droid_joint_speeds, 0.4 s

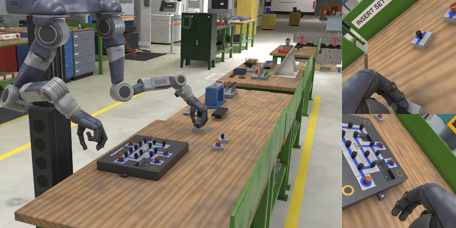R joints -19 -30 53 123 54 -80 -54, 282 -288 133, 0 0 -100, 86 51 0, 29, tips 15 25 124, 24 69 126, 6 69 125, -10 40 66, -21 39 59. L joints -5 15 55 83 15 -66 -50, 452 412 38, 0 0 -100, -100 -9 0, 7, tips 15 -35 124, 24 -56 125, 7 -57 125, -10 -40 61, -21 -40 55. Torso joints 751. Base. Camera 1036 -1453 640, -35 90 -27, 93 37 2

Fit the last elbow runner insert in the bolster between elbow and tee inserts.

[0.00, 0.00, 0.00, 0.00, 0.00, 0.00, 0.00, 0.69, 0.000, 0.000, 0.000, 0.000, 0.000, 0.000, 0.000, 0.000, 0.000, 0.000, 0.000, 0.000, 0.000, 0.000, 0.000, -0.19, -0.03, -0.02, 0.50, -0.05, -0.43, 0.14, 1.00, -0.001, -0.005, -0.002, -0.001, 0.003, -0.002, -0.002, 0.003, -0.001, 0.000, -0.001, -0.008, -0.002, -0.001, -0.007, 0.000, 0.000, 0.000, 0.000]
